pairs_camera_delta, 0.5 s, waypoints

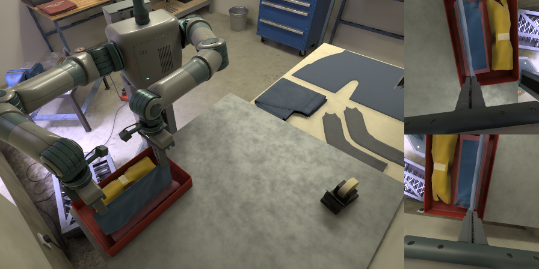R -301 226 777, 6 68 74, 71 49 -50, 2. L -137 95 887, 5 68 73, -71 -49 50, 3. Base. Camera 887, -5 -68 -73

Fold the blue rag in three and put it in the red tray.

R: position x=+19 y=+31 z=+7 rotation rx=-0.1 ry=+0.1 rz=+0.0 grip=+1 | L: position x=+20 y=+31 z=+7 rotation rx=-0.1 ry=+0.1 rz=+0.0 grip=+1 | base forward=+0 left=+0 turn_left=+0.0
